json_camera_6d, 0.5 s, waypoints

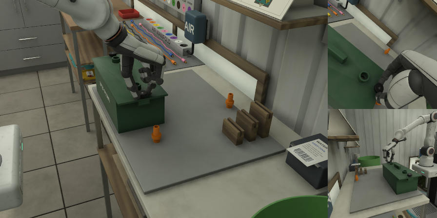R -63 -54 953, -1 85 52, 88 -24 41, 10, tips 15 44 177, 24 88 178, 9 63 99, -14 58 89, -31 58 80. Base. Camera 612, 0 -85 -52
{"arm": {"position": [-0.063, -0.054, 0.953], "rotation": [-0.475, -0.460, 0.750, 0.880, -0.240, 0.410], "gripper": 0.010, "thumb": [0.015, 0.044, 0.177], "index": [0.024, 0.088, 0.178], "middle": [0.009, 0.063, 0.099], "ring": [-0.014, 0.058, 0.089], "little": [-0.031, 0.058, 0.080]}, "base": [0.000, 0.000, 0.000]}

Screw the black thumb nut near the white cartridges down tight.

{"arm": {"position": [-0.063, -0.055, 0.953], "rotation": [-0.472, -0.461, 0.752, 0.882, -0.238, 0.408], "gripper": 0.015, "thumb": [0.010, 0.042, 0.177], "index": [0.032, 0.092, 0.178], "middle": [0.009, 0.063, 0.099], "ring": [-0.014, 0.058, 0.089], "little": [-0.030, 0.058, 0.080]}, "base": [0.000, 0.000, 0.000]}
